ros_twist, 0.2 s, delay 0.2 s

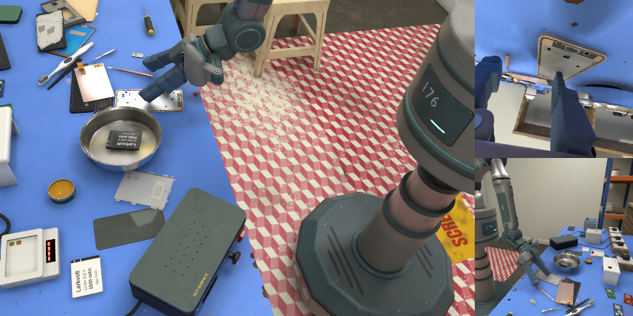R 684 -240 22, 76 -7 -64, 12 99 3, 80. Camera 744 438 643, -25 -58 -77, -96 28 10

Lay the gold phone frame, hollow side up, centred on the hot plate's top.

twist: {linear: {x: -0.035, y: 0.002, z: -0.006}, angular: {x: 0.00, y: 0.00, z: 0.00}}
gripper: {position: 0.080}
